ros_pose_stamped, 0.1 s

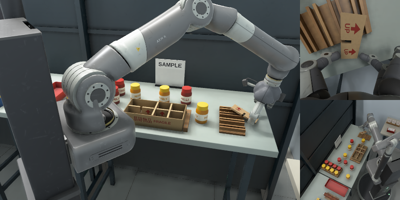R 722 -106 19, -6 18 -98, 94 35 1, 54, tips 0 -40 162, 30 125 157, 0 38 165, -30 125 157. Camera -133 -603 591, 48 74 -48, 83 -55 -1
pose: {position: {x: 0.7216, y: -0.1063, z: 0.0194}, orientation: {x: -0.567, y: -0.819, z: -0.057, w: 0.076}}
gripper: {position: 0.0539}
thumb: {thumb_x: 0.0000, thumb_y: -0.0396, thumb_z: 0.1624}
index: {index_x: 0.0303, index_y: 0.1247, index_z: 0.1568}
middle: {middle_x: 0.0000, middle_y: 0.0376, middle_z: 0.1651}
ring: {ring_x: -0.0303, ring_y: 0.1248, ring_z: 0.1567}

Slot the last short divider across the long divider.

pose: {position: {x: 0.7218, y: -0.1043, z: 0.0142}, orientation: {x: -0.567, y: -0.818, z: -0.051, w: 0.078}}
gripper: {position: 0.0543}
thumb: {thumb_x: 0.0000, thumb_y: -0.0396, thumb_z: 0.1626}
index: {index_x: 0.0303, index_y: 0.1249, index_z: 0.1566}
middle: {middle_x: 0.0000, middle_y: 0.0376, middle_z: 0.1653}
